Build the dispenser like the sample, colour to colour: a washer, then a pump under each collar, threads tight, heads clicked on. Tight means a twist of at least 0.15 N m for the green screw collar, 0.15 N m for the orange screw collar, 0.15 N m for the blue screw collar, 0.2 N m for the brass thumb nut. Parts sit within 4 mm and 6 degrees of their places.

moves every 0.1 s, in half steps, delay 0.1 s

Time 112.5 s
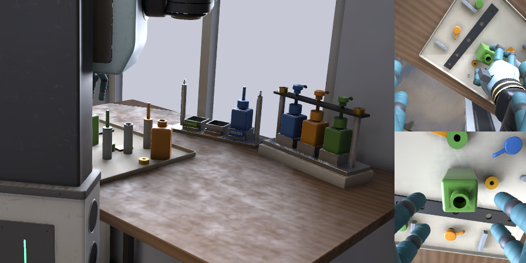C516 R432589612500600500448500415066t519459631i519541631m481541631r481459631e503513591 L411533631500600500600500491111t519566631i519434631m481434631r481566631e348491589

hold
hold
R503524496
R505546497
R505564497
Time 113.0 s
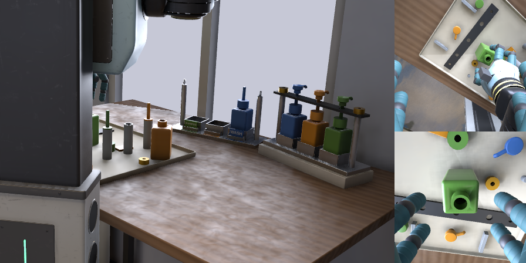C516 R433592612500600500448500415066t519459631i519541631m481541631r481459631e503515591 L411533631500600500600500491111t519566631i519434631m481434631r481566631e348491589

R502568498
R502558498
R500546498
R500528498
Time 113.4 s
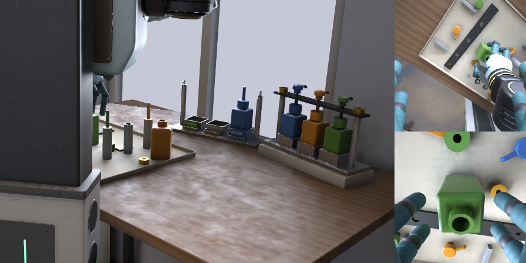C516 R433601612500600500448500415066t519459631i519541631m481541631r481459631e501520591 L411533631500600500600500491111t519566631i519434631m481434631r481566631e349491589

hold
hold
hold
hold
Rt500512500i500488500m500488500r500512500
